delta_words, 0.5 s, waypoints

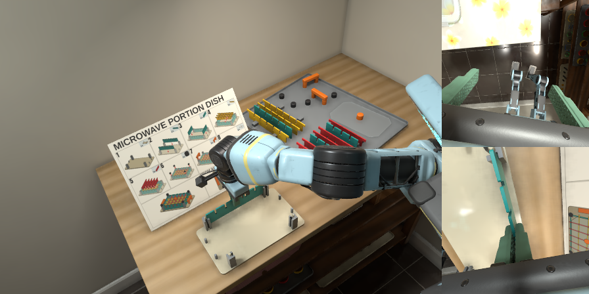R -65 842 616, 1 100 0, -50 0 86, 3. L 221 658 54, 0 100 0, -21 0 98, 110. Base. Camera 905, -9 70 71, 99 13 0

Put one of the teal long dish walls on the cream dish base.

R down 18 cw 1 close 3 L right 0 B500500500
